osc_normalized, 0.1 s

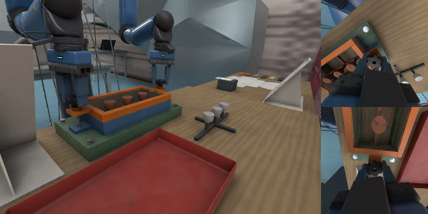R 339 -247 130, 0 0 -100, 98 20 0, 42. L 369 101 131, 0 0 -100, 73 68 0, 42. Base. Camera 754 -464 279, -52 78 -36, 82 57 5

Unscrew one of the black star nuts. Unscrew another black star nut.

[0.000, 0.000, 0.000, 0.000, 0.000, 0.000, -0.14, -0.005, 0.001, 0.001, -0.002, -0.001, 0.061, -0.15, 0.000, 0.000, 0.000]
